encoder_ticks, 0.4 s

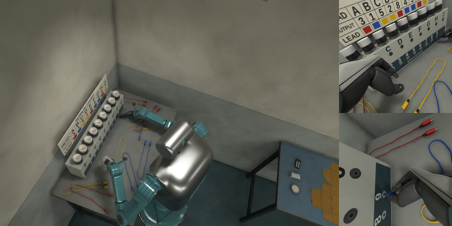R joints 34 12 -22 70 19 -51 130, 654 -174 52, 67 65 -35, 19 -61 -77, 1, tips 16 35 124, 16 56 125, 7 45 63. L joints 6 29 -15 135 18 -82 47, 416 186 135, 9 -31 -95, -99 -15 -5, 12, tips 15 -28 124, 15 -66 125, 6 -44 74. Torso joints 349. Base. Camera -113 547 1726, 25 -50 -83, -78 -61 14
2436,2189,1803,2848,2261,1463,3524,1,16,35,124,16,56,125,7,45,63,2115,2376,1879,3583,2254,1119,2586,12,15,-28,124,15,-66,125,6,-44,74,349,0,0,2048

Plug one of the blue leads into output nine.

2471,2185,1777,2807,2269,1473,3538,1,20,61,113,21,31,112,6,44,63,2116,2376,1879,3581,2255,1120,2585,12,15,-28,124,15,-66,126,6,-43,74,349,0,0,2048
